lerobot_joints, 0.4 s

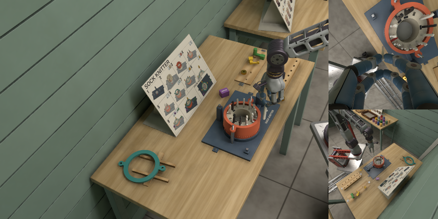R joints 17 -7 129 0 57 49, 626 -95 221, 1 0 -100, 41 -91 0, 0, tips 18 -8 146, 18 8 146, -18 5 145, -18 -5 145. Torso joints 312. Camera 1029 940 1335, 2 -69 -72, -99 8 -10
{"j1.pos": 16.8, "j2.pos": -7.1, "j3.pos": 129.3, "j4.pos": 0.1, "j5.pos": 57.4, "j6.pos": 49.1, "grip.pos": 0, "thumb_x.pos": 18.4, "thumb_y.pos": -7.9, "thumb_z.pos": 145.6, "index_x.pos": 18.4, "index_y.pos": 7.7, "index_z.pos": 145.8, "middle_x.pos": -18.4, "middle_y.pos": 4.6, "middle_z.pos": 145.3, "ring_x.pos": -18.4, "ring_y.pos": -5.0, "ring_z.pos": 145.1, "t1.pos": 312.1}

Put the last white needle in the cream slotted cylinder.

{"j1.pos": 15.9, "j2.pos": -3.5, "j3.pos": 121.1, "j4.pos": -0.2, "j5.pos": 62.3, "j6.pos": 5.2, "grip.pos": 0, "thumb_x.pos": 18.4, "thumb_y.pos": 14.6, "thumb_z.pos": 132.1, "index_x.pos": 18.4, "index_y.pos": -24.9, "index_z.pos": 124.3, "middle_x.pos": -18.4, "middle_y.pos": -26.7, "middle_z.pos": 124.1, "ring_x.pos": -18.4, "ring_y.pos": 24.8, "ring_z.pos": 125.3, "t1.pos": 312.1}
